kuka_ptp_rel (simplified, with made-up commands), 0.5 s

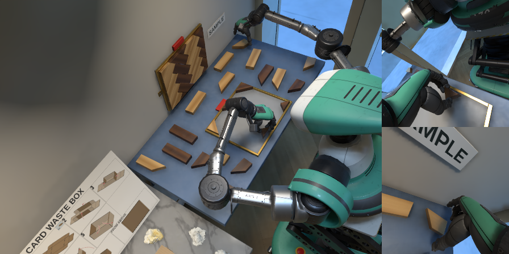R joints 114 48 -95 44 83 -56 17, 746 -488 852, 1 0 -100, 95 -31 1, 68, tips 15 -9 124, 15 104 124, 6 43 75, -10 40 66, -21 39 60. L joints 110 30 -85 107 122 -72 -53, 392 -42 861, 0 0 -100, 60 80 0, 20, tips 15 -30 123, 24 -67 126, 6 -63 125, -10 -43 56, -22 -42 51. Torso joints 113. Base. Camera 62 665 1990, 43 -41 -81, -81 -57 -14

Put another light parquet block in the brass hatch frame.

R: GRIP(33.5)
R: SET_thumb({thumb_x 0.6, thumb_y 16.1, thumb_z -16.2})
R: SET_index({index_x 0.1, index_y -19.0, index_z -12.1})
L: PTP_REL {A1 -2.23, A2 0.20, A3 -1.47, A4 0.30, A5 -2.82, A6 2.40, A7 0.38}
L: GRIP(5.3)
